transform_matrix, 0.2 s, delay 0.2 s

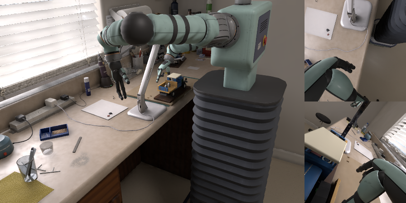R 437 -133 66, -7 15 -99, 36 93 12, 59, tips 13 -9 103, 13 88 104, 6 36 62. L 300 397 232, -71 41 -57, -49 29 82, 81, tips 13 10 103, 18 -89 104, 3 -90 105. Base. Camera -273 1112 612, 49 -76 -43, -85 -52 -4
right matrix: -0.931 0.358 -0.072 0.437 0.344 0.926 0.154 -0.133 0.122 0.119 -0.985 0.066; gripper: 0.059; thumb: 0.013 -0.009 0.103; index: 0.013 0.088 0.104; middle: 0.006 0.036 0.062
left matrix: -0.501 -0.492 -0.712 0.300 -0.866 0.287 0.410 0.397 0.002 0.822 -0.569 0.232; gripper: 0.081; thumb: 0.013 0.010 0.103; index: 0.018 -0.089 0.104; middle: 0.003 -0.090 0.105
base: 0.000 0.000 0.000

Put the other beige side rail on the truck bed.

right matrix: -0.977 0.106 -0.187 0.419 0.103 0.994 0.025 -0.145 0.189 0.005 -0.982 0.049
left matrix: -0.501 -0.492 -0.712 0.300 -0.866 0.287 0.410 0.398 0.003 0.822 -0.569 0.231
